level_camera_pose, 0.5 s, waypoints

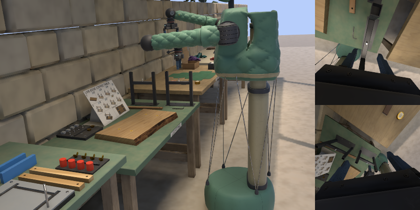R 112 200 2929, -1 100 0, 91 0 41, 110. L 155 437 2705, 0 100 0, 31 0 95, 60. Base. Camera 1491, -2 27 96, 100 6 0
R528550982499600500591500541110 L539609926500600500531500595060 B500500500

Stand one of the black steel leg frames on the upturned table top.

L538642925
